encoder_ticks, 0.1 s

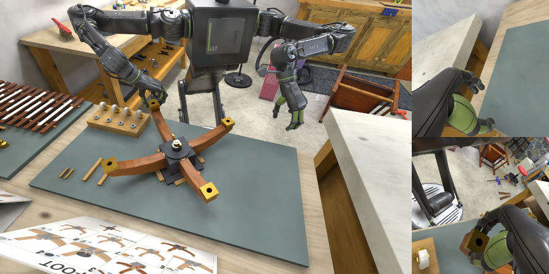R joints 67 97 -73 121 126 -78 -86, 263 -338 911, 1 -1 -100, -25 97 -1, 35, tips 15 20 124, 24 69 126, 6 70 125, -10 43 56, -22 41 51. L joints 96 32 -95 111 57 -89 95, 501 101 943, 0 0 -100, -97 -26 0, 56, tips 15 -12 125, 24 -82 125, 7 -83 125, -10 -40 66, -21 -39 59. Torso joints 370. Base. Camera 922 -345 1385, -65 24 -72, 28 96 7
2814,3146,1217,3421,3479,1156,1073,35,15,20,124,24,69,126,6,70,125,-10,43,56,-22,41,51,3139,2414,968,3310,2698,1030,3124,56,15,-12,125,24,-82,125,7,-83,125,-10,-40,66,-21,-39,59,370,0,0,2048

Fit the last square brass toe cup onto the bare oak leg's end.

2808,3153,1211,3435,3461,1176,1072,21,15,25,124,24,67,126,6,68,125,-10,42,56,-21,41,51,3140,2413,968,3310,2699,1030,3124,56,15,-12,125,24,-83,125,7,-83,125,-10,-40,66,-22,-39,59,370,0,0,2048
